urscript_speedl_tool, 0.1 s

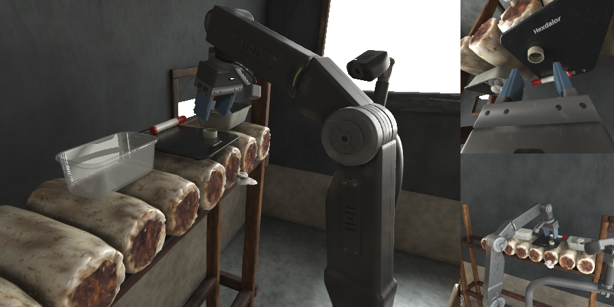R -35 154 689, -24 95 22, -66 0 -75, 54. Camera 342, 1 35 94, 100 -3 0

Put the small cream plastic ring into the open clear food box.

speedl(in_tool([0.000, -0.001, 0.086, 0.00, 0.00, 0.00]), a=5)
rq_move(117)
